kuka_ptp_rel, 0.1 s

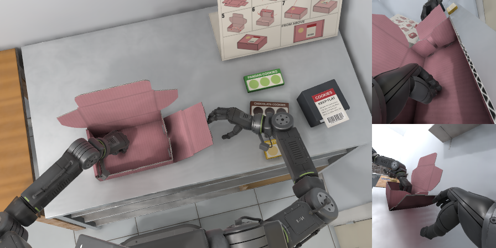R joints 6 49 -21 72 138 -63 -75, 440 -276 66, -1 74 -68, 70 49 52, 62, tips 12 2 104, 18 76 105, 3 76 105, -10 77 102, -23 78 91. L joints 37 32 -68 94 53 -46 -10, 457 34 14, 0 -1 -100, -46 89 -1, 0, tips 12 -41 98, 20 -38 104, 3 -38 104, -10 -42 102, -23 -43 92. Torso joints 798. Base. Camera 83 -89 1402, 28 -7 -96, -23 -97 0

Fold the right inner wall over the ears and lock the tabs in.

R: PTP_REL {A1 -0.47, A2 0.67, A3 0.03, A4 2.53, A5 -0.32, A6 1.67, A7 1.74}
R: GRIP(61.6)
L: SET_thumb({thumb_x -1.1, thumb_y 0.8, thumb_z -0.1})
